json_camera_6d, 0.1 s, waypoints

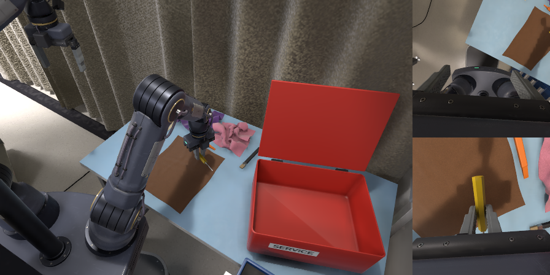R -25 69 1043, 1 69 72, 83 -41 38, 17. L -433 -220 796, 0 70 72, 98 13 -13, 110. Base. Camera 868, 0 -70 -72
{"right": {"position": [-0.025, 0.069, 1.043], "rotation": [-0.557, -0.595, 0.580, 0.831, -0.406, 0.381], "gripper": 0.017}, "left": {"position": [-0.433, -0.220, 0.796], "rotation": [0.182, -0.704, 0.686, 0.983, 0.131, -0.126], "gripper": 0.110}, "base": [0.000, 0.000, 0.000]}

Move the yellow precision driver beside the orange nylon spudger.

{"right": {"position": [-0.036, 0.063, 1.050], "rotation": [-0.628, -0.560, 0.541, 0.778, -0.455, 0.433], "gripper": 0.013}, "left": {"position": [-0.433, -0.220, 0.796], "rotation": [0.182, -0.705, 0.686, 0.983, 0.131, -0.126], "gripper": 0.110}, "base": [0.000, 0.000, 0.000]}
